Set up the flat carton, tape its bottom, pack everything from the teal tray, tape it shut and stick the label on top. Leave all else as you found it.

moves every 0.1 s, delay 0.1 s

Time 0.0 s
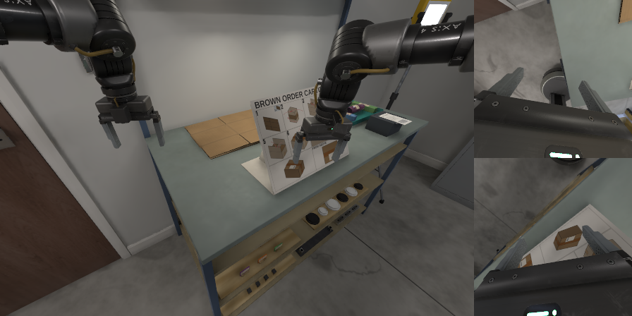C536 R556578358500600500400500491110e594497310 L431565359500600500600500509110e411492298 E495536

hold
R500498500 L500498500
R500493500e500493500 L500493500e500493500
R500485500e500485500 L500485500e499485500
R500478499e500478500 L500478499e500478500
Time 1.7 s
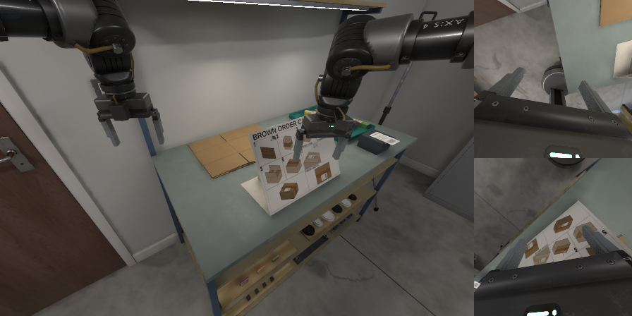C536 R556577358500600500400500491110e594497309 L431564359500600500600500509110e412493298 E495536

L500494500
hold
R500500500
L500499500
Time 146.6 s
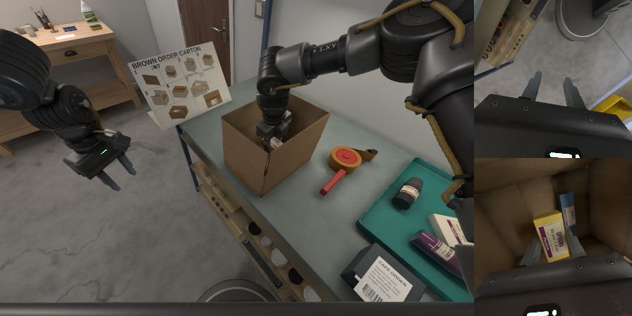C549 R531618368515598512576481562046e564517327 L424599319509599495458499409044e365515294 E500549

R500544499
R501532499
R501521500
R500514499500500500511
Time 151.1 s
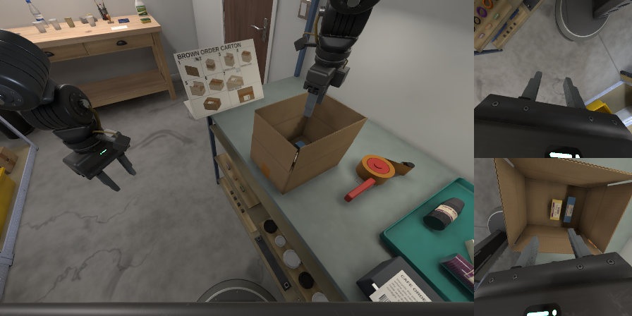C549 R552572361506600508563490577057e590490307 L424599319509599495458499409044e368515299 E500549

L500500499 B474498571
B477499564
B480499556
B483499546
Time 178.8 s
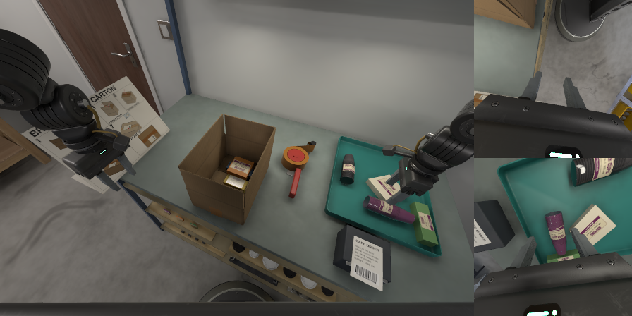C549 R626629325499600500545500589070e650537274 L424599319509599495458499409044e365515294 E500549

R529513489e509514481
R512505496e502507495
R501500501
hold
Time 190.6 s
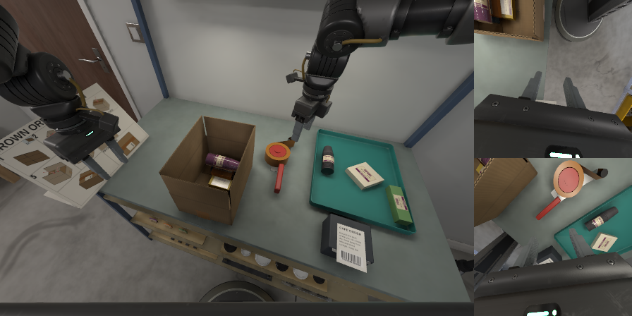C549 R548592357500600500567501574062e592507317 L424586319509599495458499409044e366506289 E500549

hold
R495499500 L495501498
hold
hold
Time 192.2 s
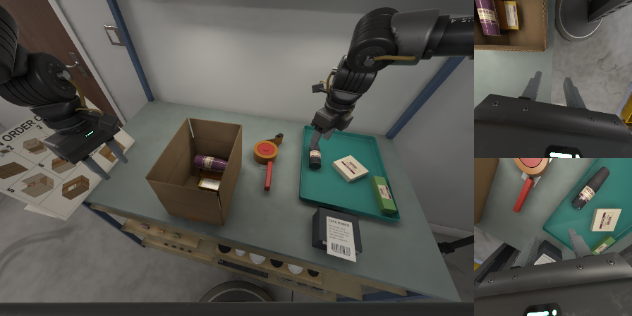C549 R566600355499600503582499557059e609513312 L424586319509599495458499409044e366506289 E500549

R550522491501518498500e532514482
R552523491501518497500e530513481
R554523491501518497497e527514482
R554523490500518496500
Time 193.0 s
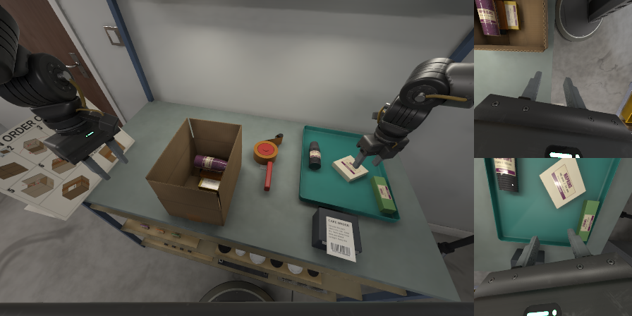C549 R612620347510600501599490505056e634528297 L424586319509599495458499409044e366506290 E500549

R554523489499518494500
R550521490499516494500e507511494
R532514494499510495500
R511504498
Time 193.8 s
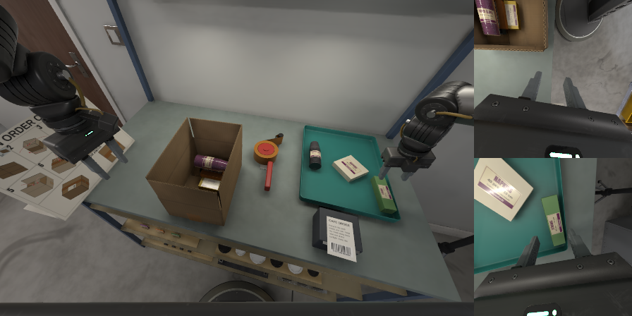C549 R634629342519598496596481481056e638533294 L424586319509599495458499409044e367506289 E500549

R504509499501501504486
R506517497502501507472e512516488
R509522495502500509500e515522484
R509521496502500509466e514523484
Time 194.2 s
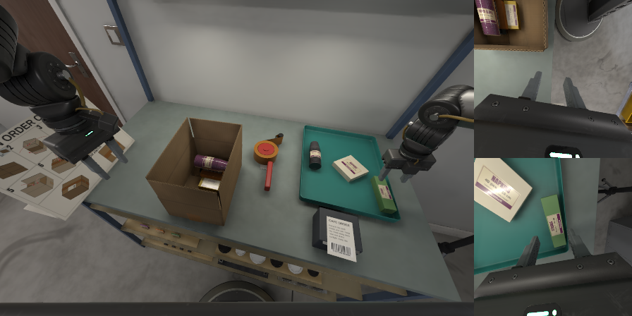C549 R635633342514599497597486480048e640536292 L424586319509599495458499409044e367506289 E500549

R509521495502500509500
R507521496502500508500
R505521497502500505500e504517493
R502520499e501515498
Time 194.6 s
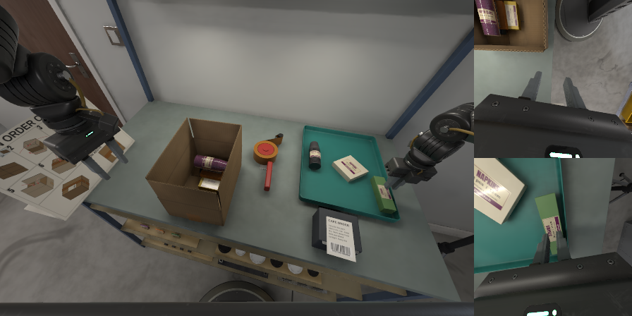C549 R638642340501600499598498480014e644544287 L424586319509599495458499409044e366506290 E500549

R500518500e500511502
R498513501500500500500e498508504
R494508501e498505504
R489503502
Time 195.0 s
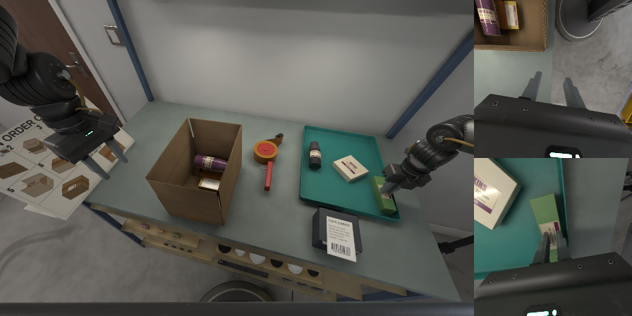C549 R639649340500600500598500479014e644549287 L424586319509599495458499409044e366506289 E500549

R486503502
R486502503
R492498502
R496491501500500500517
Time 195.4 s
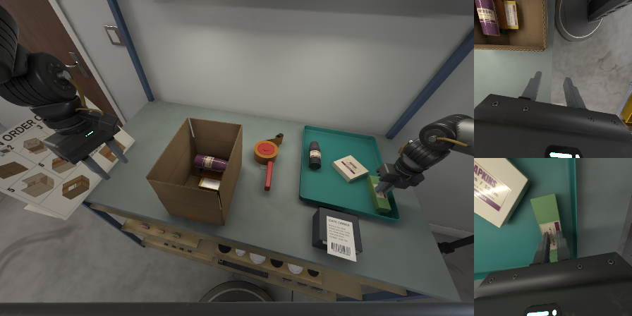C549 R634649341500600500598500479014e643549289 L424586319509599495458499409044e367506290 E500549

R498481500499500496500
R497473500499500493532
R496471501498500491500
R496472501498500491520
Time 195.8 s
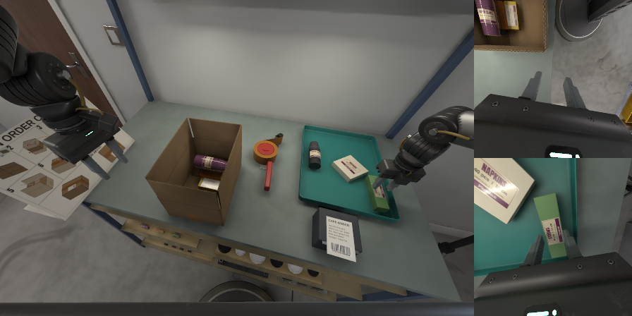C549 R632642341505600499598495479045e643546289 L424586319509599495458499409044e366506289 E500549

R496472501498500491500
R497474501498500492500
R498483500498500495500
hold
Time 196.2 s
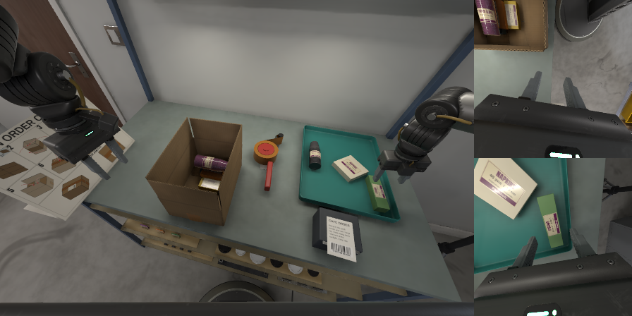C549 R631631341517599497596483480065e640540292 L424586319509599495458499409044e366506289 E500549

hold
hold
hold
hold
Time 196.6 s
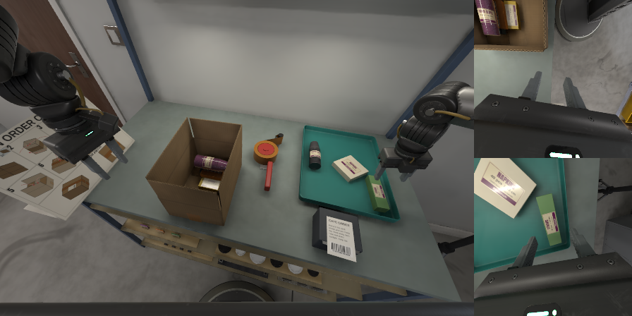C549 R631629341519598496596481480065e639539293 L424586319509599495458499409044e366506289 E500549

R499500500
R498500500
hold
hold
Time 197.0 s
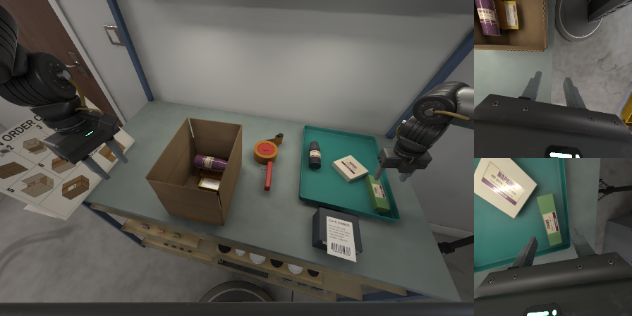C549 R630629342519598496596481480065e639539293 L424586319509599495458499409044e367506289 E500549

hold
R503520500500501500495e498507504
R505540500e498517505
R506548499e498523506
R505543499e498523505
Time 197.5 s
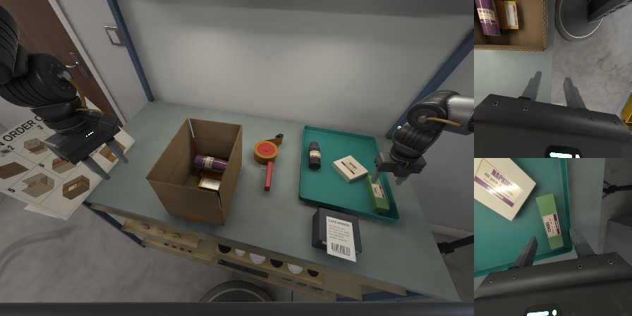C548 R631637342519598496596481479059e639542295 L424586319509599495458500409044e367506290 E500549

R504533499e497516505
R502525498
R501512499
hold
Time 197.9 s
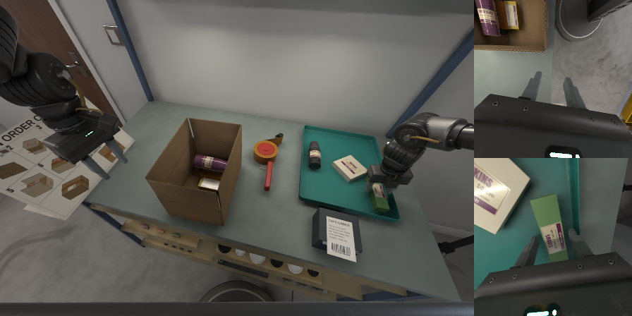C549 R633652341518598495596481479060e637550297 L424586319509599495458499409044e366506289 E500549

hold
R500500500500500500470
hold
hold
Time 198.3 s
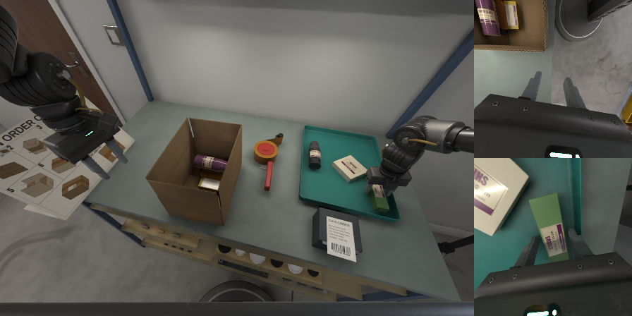C549 R633653341519598496596481479055e637550297 L424586319509599495458499409044e366506289 E500549

hold
R499498500
R499491500
R498482501
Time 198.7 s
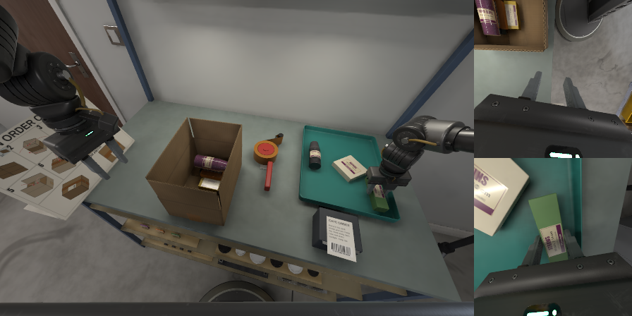C549 R633653341519598495596481479041e637550297 L424586319509599495458499409044e366506289 E500549

R497471501
R497464500
R498463500
R499469500
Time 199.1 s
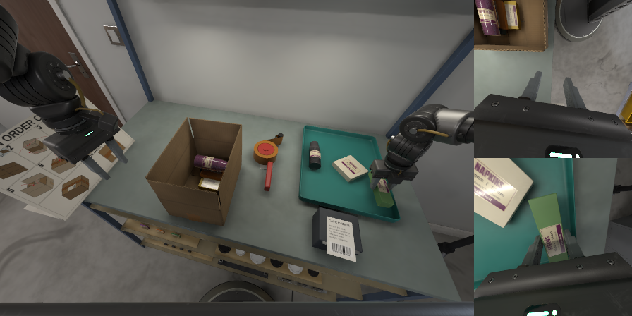C549 R632642341518598496596481479041e638545295 L424586319509599495458499409044e366506289 E500549

R500482500
R500494500
R500499500500500500500
hold
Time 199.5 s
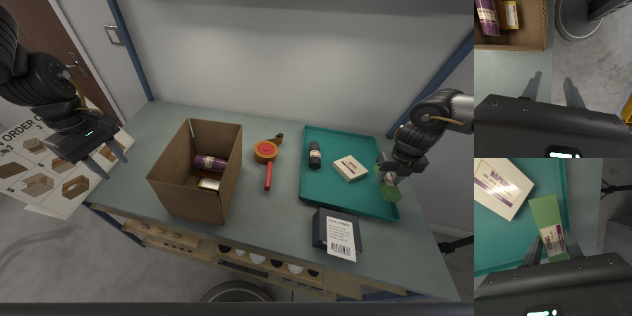C549 R632634341519598495596481479041e639541294 L424586319509599495458499409044e366506289 E500549

hold
hold
B500500501
B500500511
B500500529
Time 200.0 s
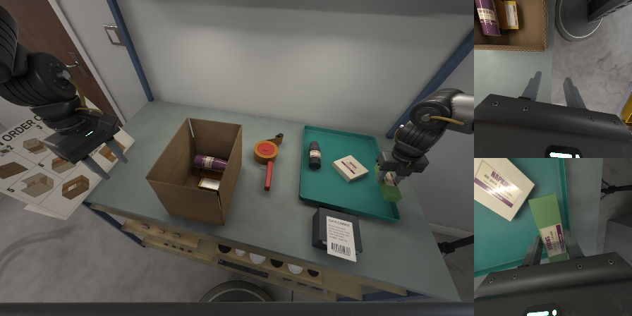C549 R632634342518598496596481479041e639541294 L424586319509599495458499409044e366506289 E500549

R499500501 B500500547
R497499501 L496501499 B500500555
R496498501 B500500554
B500500545
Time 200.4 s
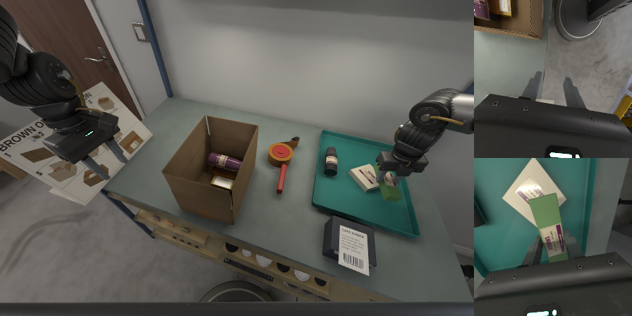C549 R631634342518598496596481479041e639541294 L424586319509599495458499409044e366506289 E500549

R502500499 B500500528
hold
R504501498 L504499500
L503499501
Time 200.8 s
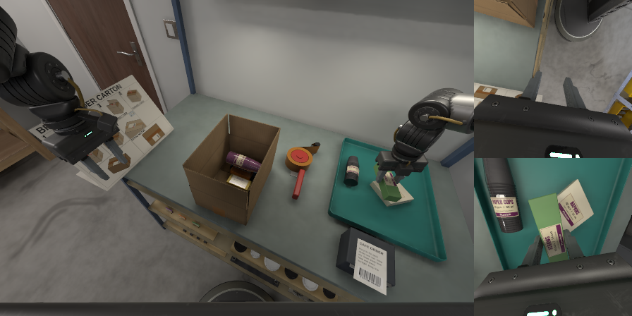C549 R632634342519598496596481479041e640541294 L424586319510599495458500409044e367506289 E500549

hold
hold
hold
hold
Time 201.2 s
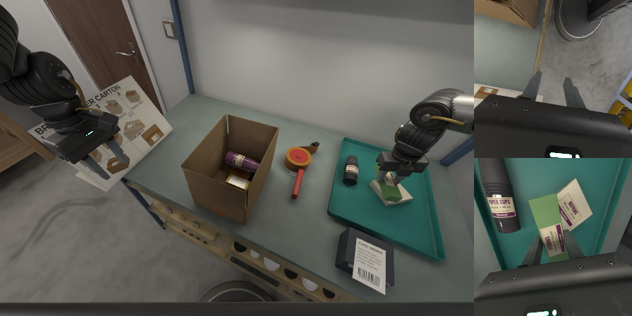C549 R632634341518598496596481479041e639541294 L424586319509599495458499409044e366506289 E500549

hold
R481487500501506501500e494484505
R461473500501513501500e487471511
R451464500501517501500e482465514
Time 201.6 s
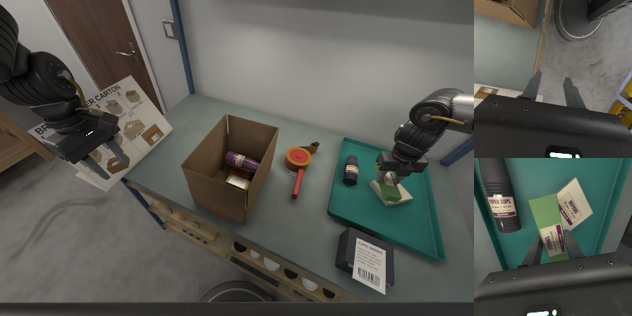C549 R626630342517598496595482473041e636535296 L424586319509599495458499409044e366506289 E500549

R450464498501519502500e482470513
R450465499501520502500e479468513
R452466499501521502500e477469513
R453466499501521502500e475469512
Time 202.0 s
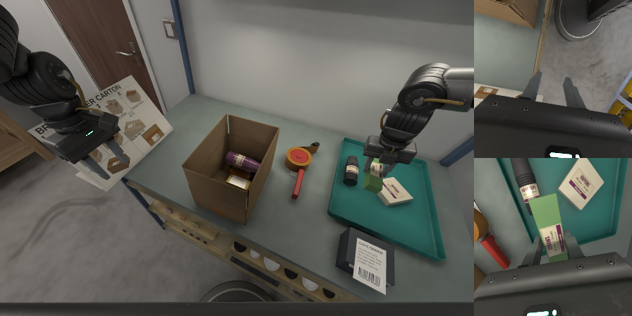C549 R610618341515599494586484452041e632526300 L424586319509599495458499409044e367506290 E500549

R451465499500520502500e474468510
R450466499500520502500e472470510
R450467499500520502500e471469508
R449470499500520502500e470473508
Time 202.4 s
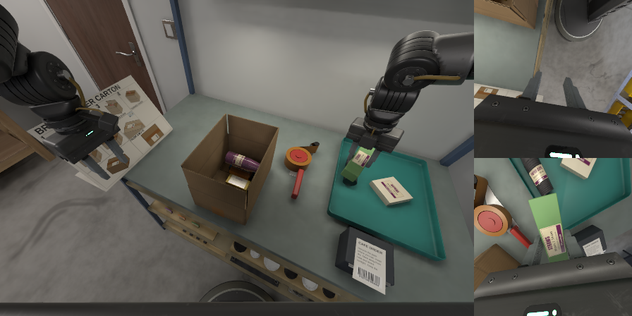C549 R590604341511599492569487429041e620513304 L424586319509599495458499409044e367506289 E500549

R447474499500520502500e470480510
R445479499499520502500e469487513
R443484499499520501500e464484512
R441490499499520501500e462488513
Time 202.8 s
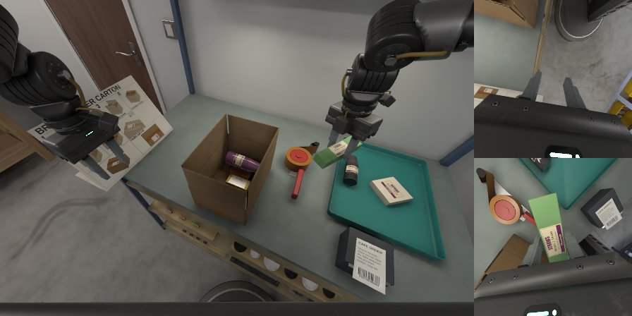C549 R569593341506599490547488412041e608504308 L424586319509599495458499409044e366506290 E500549

R441493499499520501500e463495514
R442496499499520501500e465502516
R442497499499520501500e463504516
R443499499499520501500e463506515
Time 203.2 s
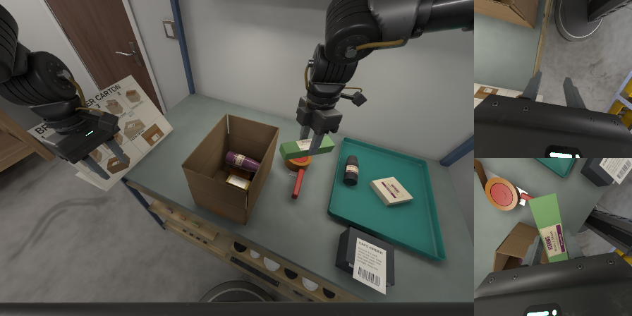C549 R542590340502599487517487402041e588502316 L424586319509599495458499409044e367506290 E500549

R441498499498520501500e461507513
R441498499498520501500e459507512
R441498499498520501500e457508510
R442500499498520500500
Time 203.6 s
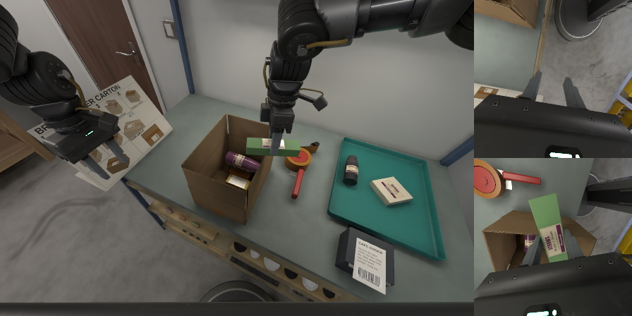C549 R520589340497599485492485402041e575504320 L424586319509599495458499409044e367506289 E500549

R443504499498519500500
R446515499498518500500
R454528499498515501500
R468542500499509501500
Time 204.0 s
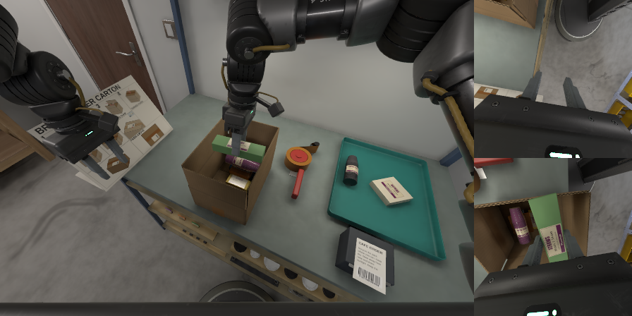C549 R497591340494598483465482408041e557509324 L424586319509599495458499409044e367506290 E500549

R483551501e484534510
R495557500e491535510
R500557500e496540510
R502558500e497545509
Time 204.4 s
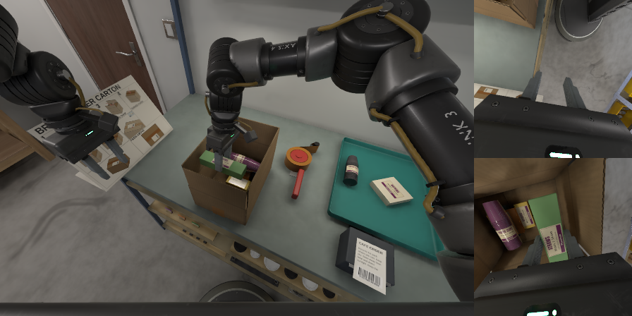C549 R487611339492598482458480411041e548523327 L424586319509599495458499409044e367506289 E500549

R501559500e495543506
R500557500
R501556499
R501545500
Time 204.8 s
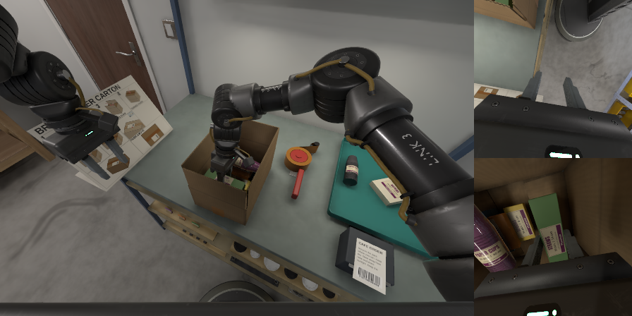C549 R487635339492598482458480411041e546541330 L424586319509599495458499409044e367506289 E500549

R501532500
R501521500
R501515499500500500511
R500508500
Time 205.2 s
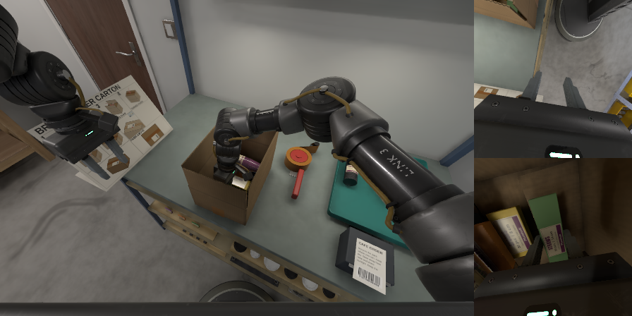C549 R488651339491598482458481411041e544553330 L424586319509599495458499409044e367506289 E500549

R500503500
hold
hold
hold
